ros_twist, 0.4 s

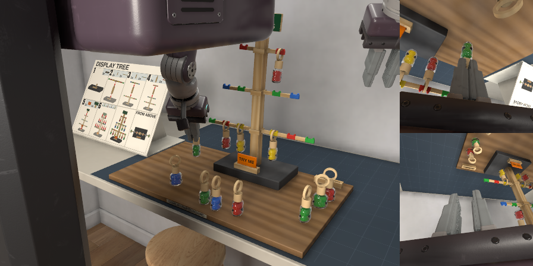R 357 -283 327, 43 26 -86, -49 87 2, 21. L 379 146 128, 45 20 -87, -40 92 0, 4. Base. Camera -295 -415 432, 74 59 -32, 62 -78 -1

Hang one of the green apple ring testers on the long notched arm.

right_twist: {linear: {x: 0.001, y: 0.001, z: 0.000}, angular: {x: 0.00, y: 0.00, z: 0.00}}
right_gripper: {position: 0.021}
left_twist: {linear: {x: 0.155, y: 0.081, z: 0.028}, angular: {x: 0.00, y: 0.00, z: -0.79}}
left_gripper: {position: 0.000}
cmd_vel: {linear: {x: 0.000, y: 0.000}, angular: {z: 0.000}}
